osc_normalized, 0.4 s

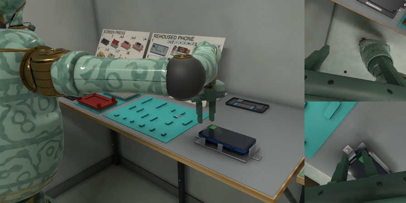R 451 -471 63, -1 -1 -100, 74 -67 0, 30. L 354 374 212, 0 0 -100, 0 -100 0, 110. Base. Camera -289 -800 463, 74 55 -38, 57 -82 -7

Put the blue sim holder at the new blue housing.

[0.185, 0.442, -0.002, -0.004, 0.005, -0.766, 0.45, 0.000, 0.000, 0.000, 0.000, 0.000, 0.000, -1.00, 0.000, 0.000, 0.000]
